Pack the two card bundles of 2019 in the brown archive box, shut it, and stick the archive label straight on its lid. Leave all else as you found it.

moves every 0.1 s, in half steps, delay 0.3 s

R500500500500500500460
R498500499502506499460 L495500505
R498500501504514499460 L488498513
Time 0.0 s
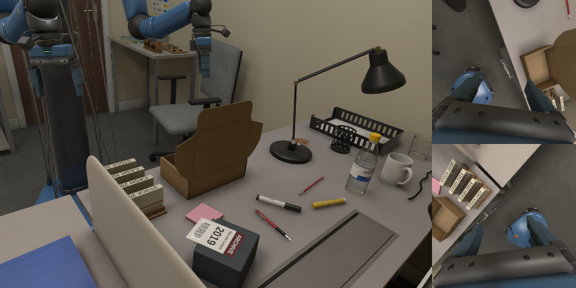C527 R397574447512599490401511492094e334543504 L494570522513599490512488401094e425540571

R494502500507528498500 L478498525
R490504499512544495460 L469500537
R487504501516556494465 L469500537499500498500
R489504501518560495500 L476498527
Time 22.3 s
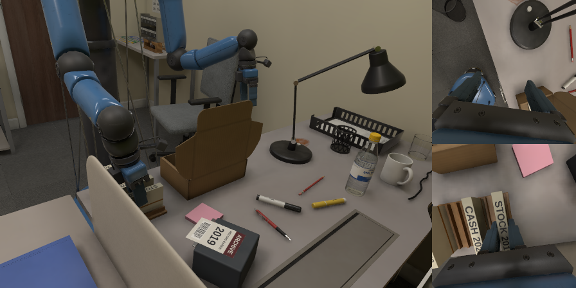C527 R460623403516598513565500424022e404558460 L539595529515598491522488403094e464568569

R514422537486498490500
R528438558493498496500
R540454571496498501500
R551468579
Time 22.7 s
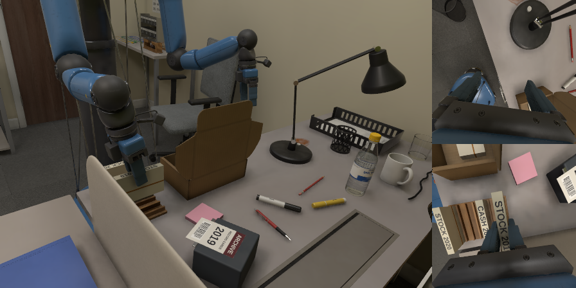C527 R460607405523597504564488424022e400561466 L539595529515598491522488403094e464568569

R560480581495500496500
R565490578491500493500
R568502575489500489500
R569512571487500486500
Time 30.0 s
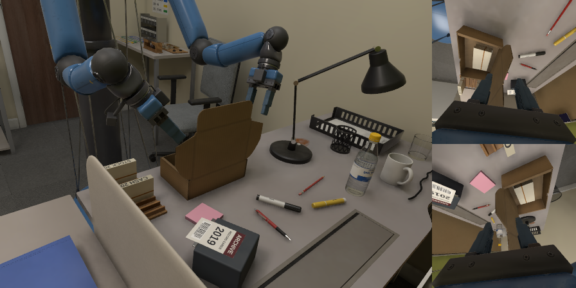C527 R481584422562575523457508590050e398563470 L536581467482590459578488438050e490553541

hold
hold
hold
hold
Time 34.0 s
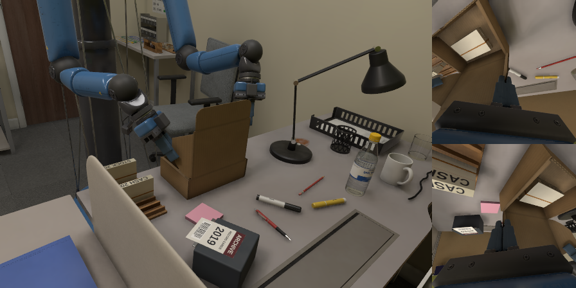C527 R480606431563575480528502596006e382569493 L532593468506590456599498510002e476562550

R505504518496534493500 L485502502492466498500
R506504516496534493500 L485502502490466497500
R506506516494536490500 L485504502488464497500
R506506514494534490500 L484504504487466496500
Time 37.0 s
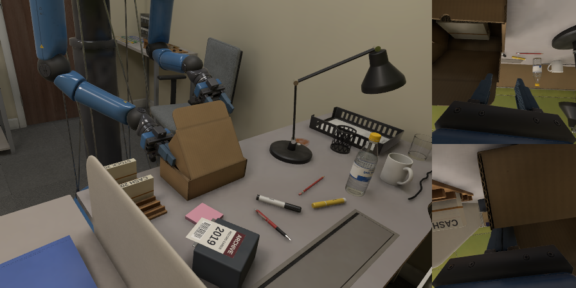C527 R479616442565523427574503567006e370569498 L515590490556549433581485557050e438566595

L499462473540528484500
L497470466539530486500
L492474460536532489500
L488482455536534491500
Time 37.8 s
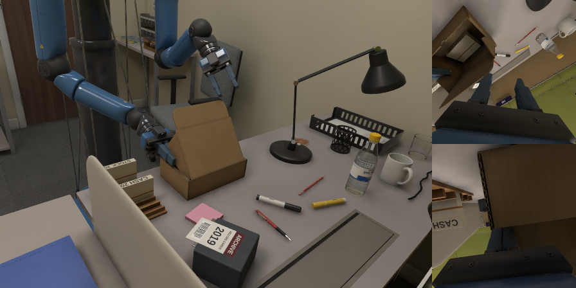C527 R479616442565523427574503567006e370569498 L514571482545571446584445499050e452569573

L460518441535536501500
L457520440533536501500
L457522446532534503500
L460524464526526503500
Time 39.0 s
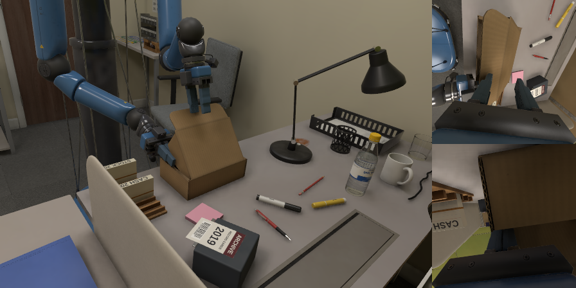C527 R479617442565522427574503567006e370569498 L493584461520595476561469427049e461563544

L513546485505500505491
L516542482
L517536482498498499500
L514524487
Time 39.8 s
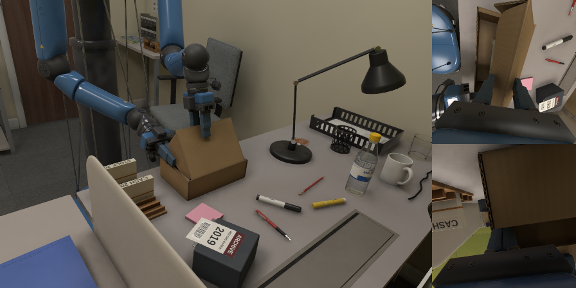C527 R479616441565523427574503567006e370569498 L496601458515597482562477425041e462562542

hold
L502504501
hold
hold
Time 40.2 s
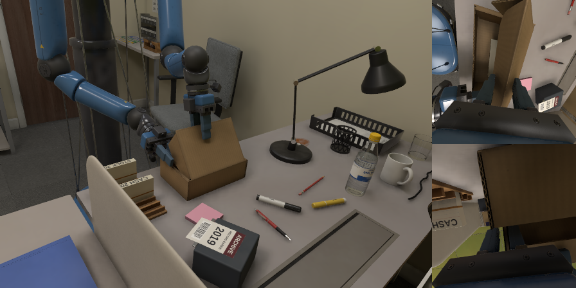C527 R479616442565522427574503567026e370569497 L496602457516597481562475425039e462562542

hold
hold
hold
hold
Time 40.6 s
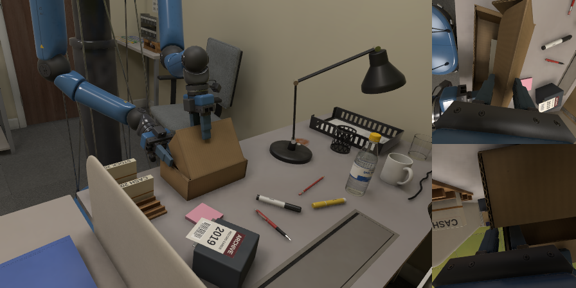C527 R479616442565522427574503567026e370569498 L496602457516597481562476425041e462562542

R501502498
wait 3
R490496512
R478492525
R463480544
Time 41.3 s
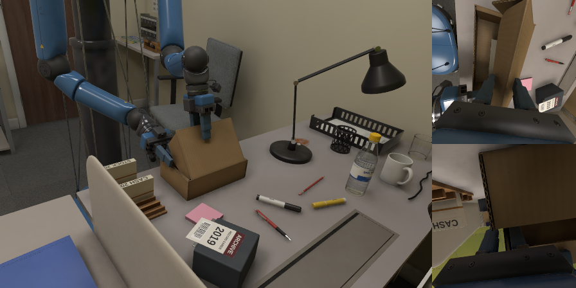C527 R479616441565522427574503567026e370569498 L496602457516597481562476425041e462562542

R451468555502500501514 L501504502
R450458546504502499500 L498510508498500499500
R458452526507506496500 L492518512497500497500
R474456491515512492500 L489528518493498496500
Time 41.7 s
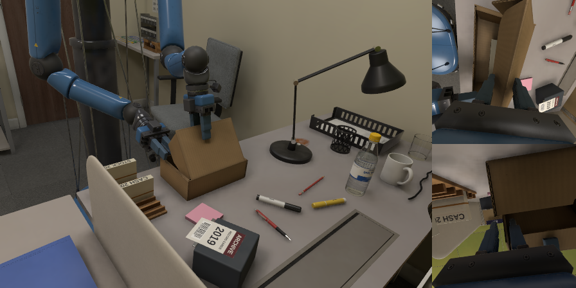C527 R473613449565523427574503567026e364568498 L496602457516597481562476425041e462562542

R486466461520516489500 L486534521493498496500
R493476444524518488500 L486538521493500494500
R498482439527518485500 L489540518493500494500
R503486438525518484500 L489540516493498494500
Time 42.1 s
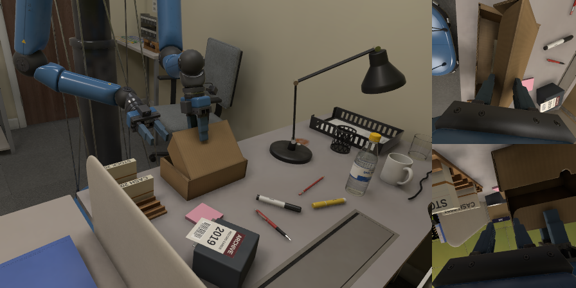C527 R464604451561527425578494562040e352565496 L494606460518596478561471426041e460564547

R503490445523516486500 L492538512493498496500
R505494460518512488500 L495530509
R505496474510506493500 L498520506498500499531
R502498486505504497500
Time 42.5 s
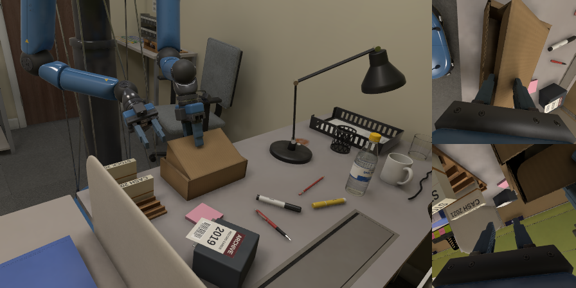C527 R464600438554535424584474548040e355566501 L491613464523593472559464428041e457567556

L499506502500498500500
R500500500500500500500
hold
hold
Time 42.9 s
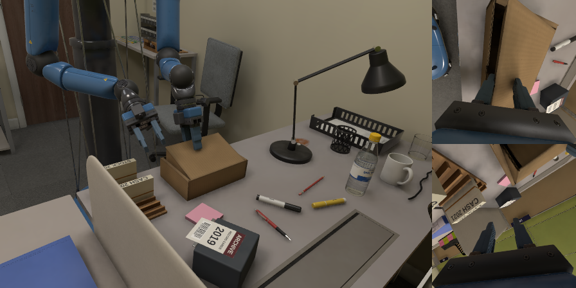C527 R465599433552538424585467541040e359567502 L490617465524592471559462428045e455567559

hold
hold
R504502493503500497500 L496498505
R509504482510502494500 L493500509
R517506467518504488500 L490502514499500498500
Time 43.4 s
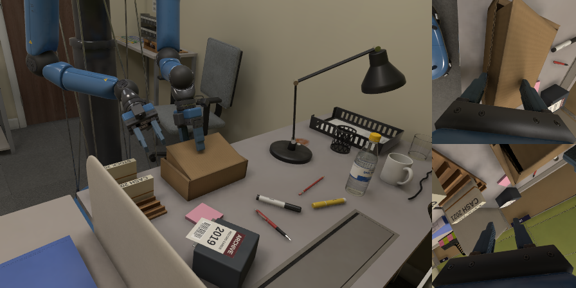C527 R465599433552538424585467541040e359567502 L490617465524593471559462429072e455567559

R523508455522504481500 L487506515
R525510447525504478500 L490520512498500499500
R526510445527504478500 L494532507498500499500
R526510445529504479500 L494540507
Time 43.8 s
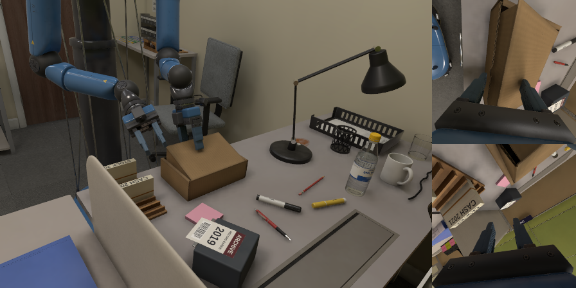C527 R467600429553541426584460537040e362567503 L489617466525592470559461429072e455568561

R528510444527504478500 L496538505500500500500
R528510444527504477500 L497526503
R526510445527504477500 L499510502500500500500
R523510446527504478500 L497484503498500499500
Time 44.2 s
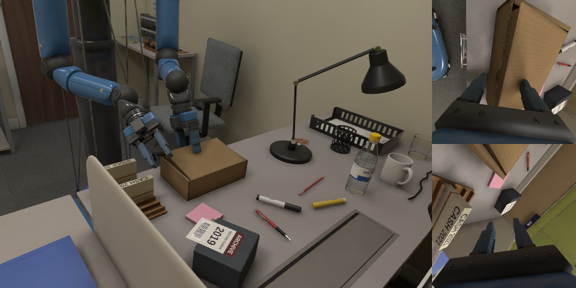C527 R473603417558546433576440524040e372569500 L487623468526591469559460430073e454568564

R523510446527504477500 L499460504
R523508446527504477500 L503438505498500499500
R523506446527504478500 L510430509497498503460
R523506446527504478500 L531440517494496515460
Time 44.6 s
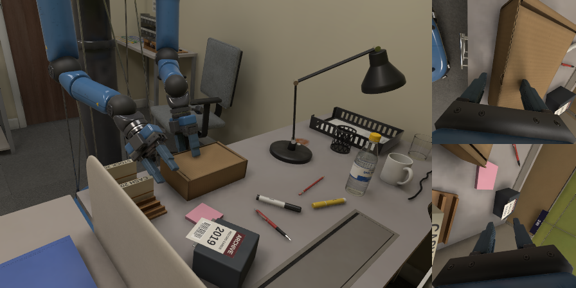C527 R479605404565549441564424508040e382569492 L487625469526591468558459430072e453568566

R522506452524504480500 L551454525494494523460
R516504465517504484500 L565464528494492529460
R510502480511502491500 L570468530495492534460
R503502490505500495500 L573470535494492536461
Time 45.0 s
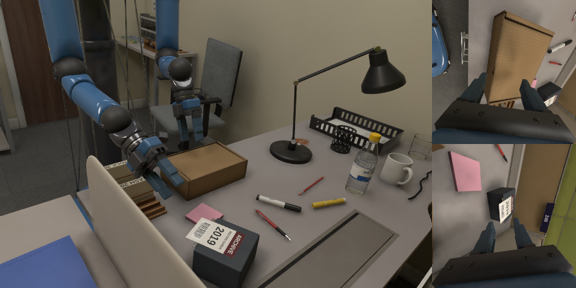C527 R484607391571548449550414489040e391567481 L490611471522591466561459432068e454569567

L573470535492492535500
R499500502 L571468535492492535500
L571468536492492535500
L571468536493492533500
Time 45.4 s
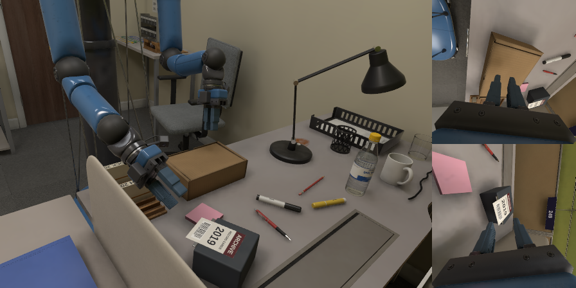C527 R487608386575546453542412480040e394565476 L505603478501592462574474438011e459568564

L565470535494492529500
L549476526495494524500
L531484517498498516500
L512492508
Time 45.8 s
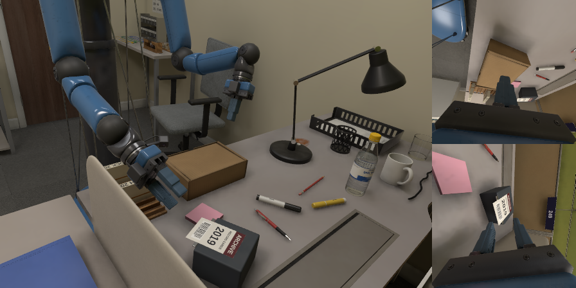C527 R486608386575546453542412480040e394565476 L521596486479587455582491444000e472565560

hold
hold
hold
hold
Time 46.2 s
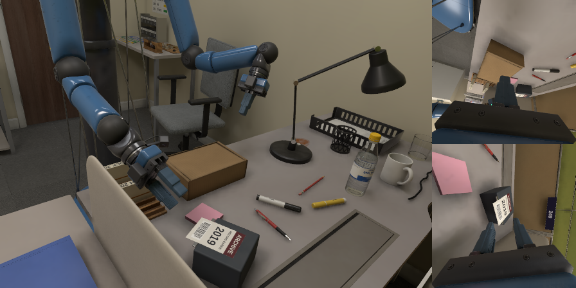C527 R487608386575546453542412480040e394565476 L529593490469582452584500446000e480562558

R507506496
R515512492
R525524484
R536534477
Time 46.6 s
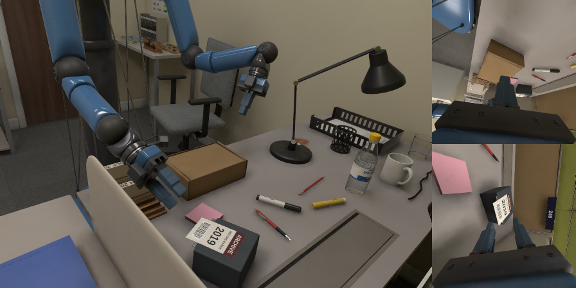C527 R486608386575546453542412480040e394565476 L529593490469583453584500446000e480562558

R541536474
R538532475
R531524480
R525516484
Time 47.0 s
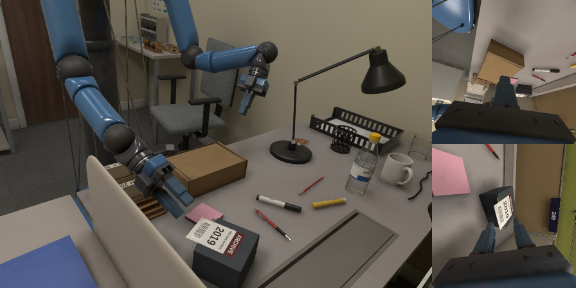C527 R492613383575546453542411480040e400562470 L529593490470583453584500446000e480563558

R517508490500502500500
R510504494
R503498497
R501492498
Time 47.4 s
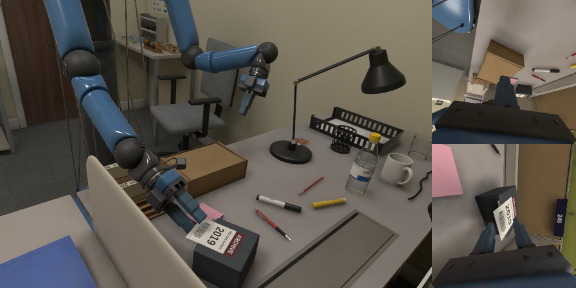C527 R499619378575546453542412480040e409556460 L529593490470583453584500446000e480563558

hold
hold
hold
R500500500500500500460
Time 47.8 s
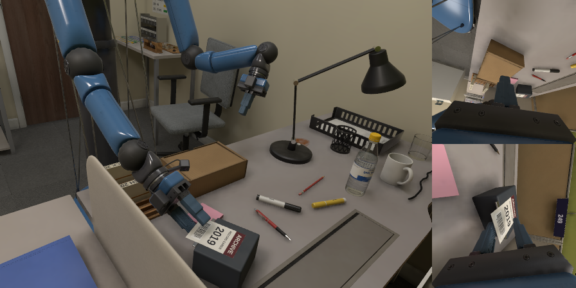C527 R501618377574546452542411480040e410555459 L529593490470583453584500446000e480563558

hold
hold
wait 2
R503494497500500500500
hold
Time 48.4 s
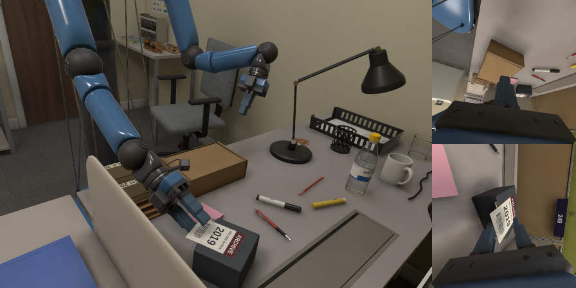C527 R501619377574546452542412480034e410555459 L529593490470583453584500446000e480563558

hold
hold
hold
R505494497 L502504484500496500500
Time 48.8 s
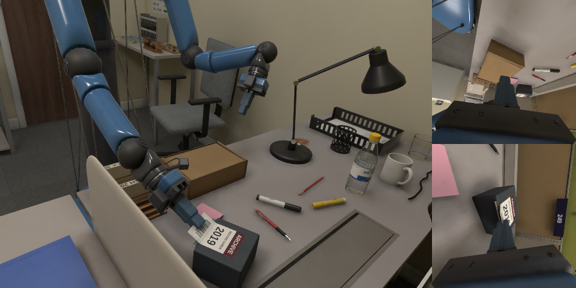C527 R500618377574547452542412480000e410555459 L529592491470583453584500446000e480562558

R507484498 L506510464500490500500
R509462496 L508516436500482500500
R509448498 L510522413500476500500
R506436500 L510524403498474499500
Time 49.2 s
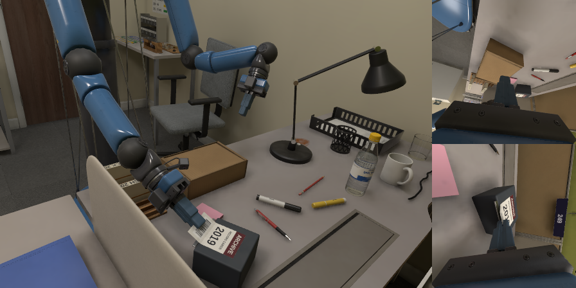C527 R501617377574547452542412479000e410555459 L529593488471583452585500448000e480562558

R506432508 L509524407498474499500
R510436530 L508518427500480500500
R513446556501500498500 L505512452500488500500
R515458581501502498500 L504504478499494498500
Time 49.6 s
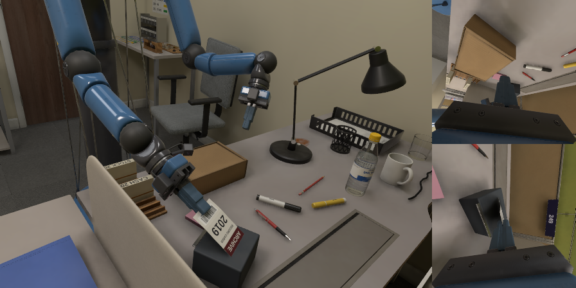C527 R503605377574547452542412479000e408557462 L531598469479582447593500464000e482560551

R516470600500504500500
R516478606500504500500 L499498502
R514480606502504501500
R513482603502506501500
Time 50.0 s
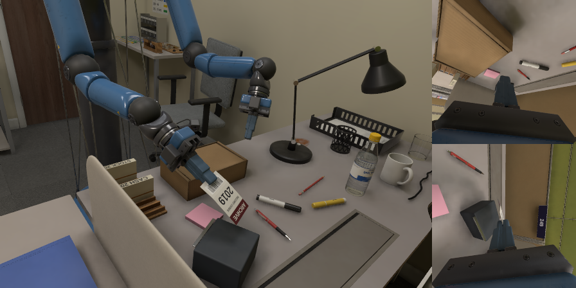C527 R505594391574547451542412478000e404562472 L532601460484582446596500471000e483558546

R513484603502506501500
R513484603500508500500
R513482603500508500500
R511482603498508499500
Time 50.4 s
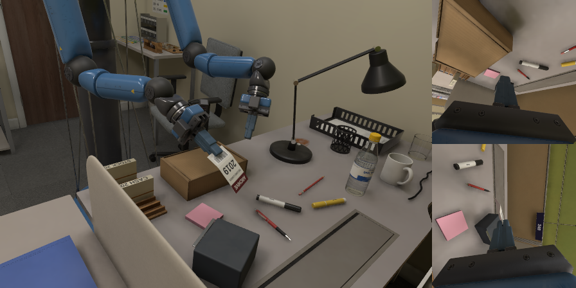C527 R508590414571548449542412476000e398566484 L532601460484582446596500471000e483558546

R510482598498508499500
R506488576499506498500
R505492549499504498500
R504496524500502500500
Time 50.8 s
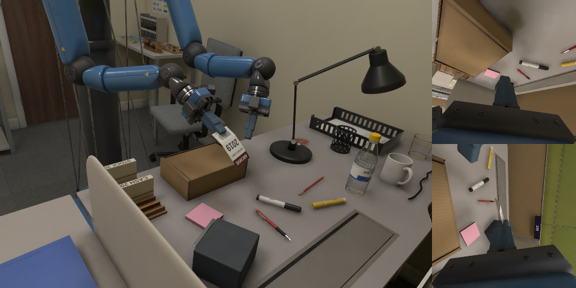C527 R511586438568547444540412474000e394567491 L532601460484582446596500471000e483558546

hold
R500500500
hold
B499500499
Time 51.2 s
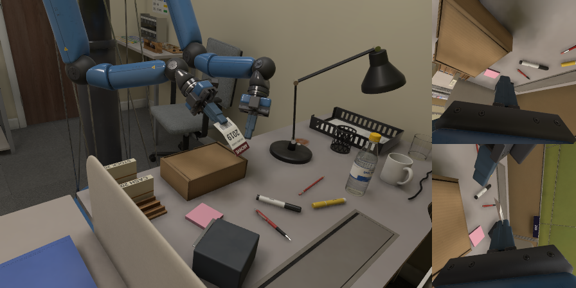C527 R511585447566546441539412474000e394568494 L532601460484582446596500471000e483558546

B497505495
B494514487
B491524477
B488532469
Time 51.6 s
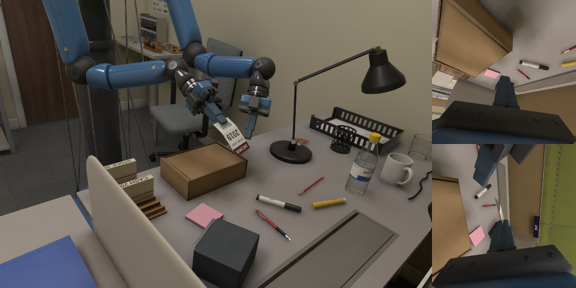C527 R511585447566547441539412474000e394568494 L532601460484582446596500471000e483558546

B486538463
B485542459
B485543458
B485542460
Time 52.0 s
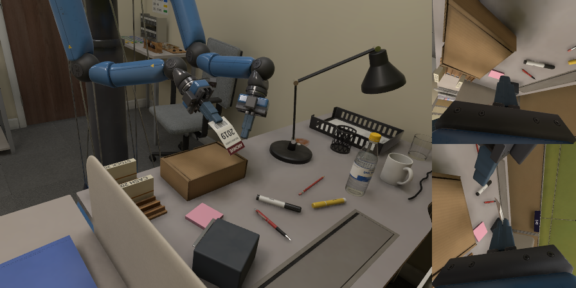C527 R507585450562547437537412471000e394568503 L529601461480582447593500464000e486558550

B487538463
B489531469
B492523477
B494514486
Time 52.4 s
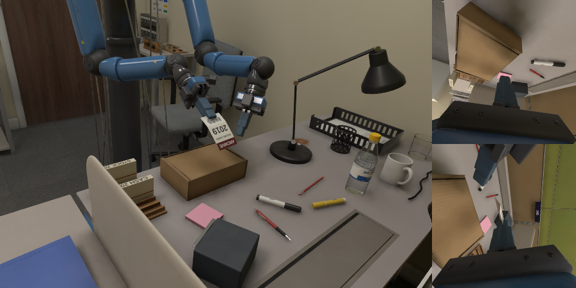C527 R502585456553547429533412466000e396568523 L525601464473582450588500452000e494558558

B498505494
hold
hold
hold
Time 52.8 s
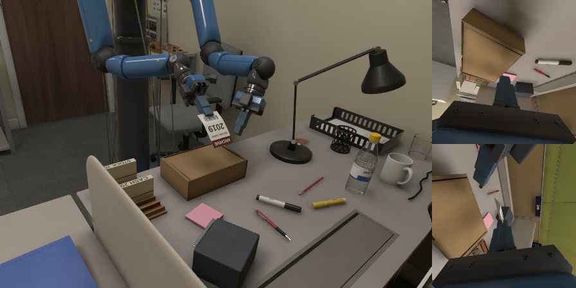C527 R500585459548546426531412465000e399568534 L524601466470582452585500447000e499558561

hold
hold
hold
hold
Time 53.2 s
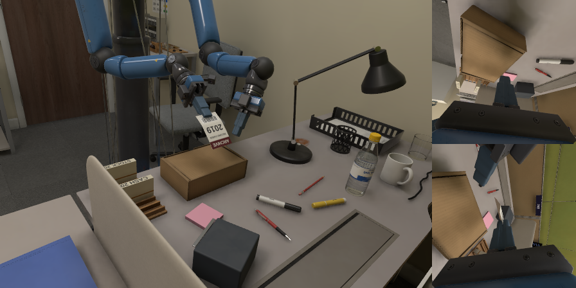C527 R499585457549547426530412464000e399568534 L523601464470582452585500447000e499558561

hold
hold
R500510500
R501524502
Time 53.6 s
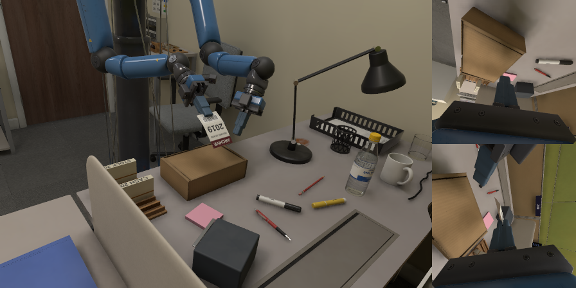C527 R500585458549547426530412464000e399568534 L523601465470582452585500447000e499558561

R501540502
R501552502
R499546502
R499530502
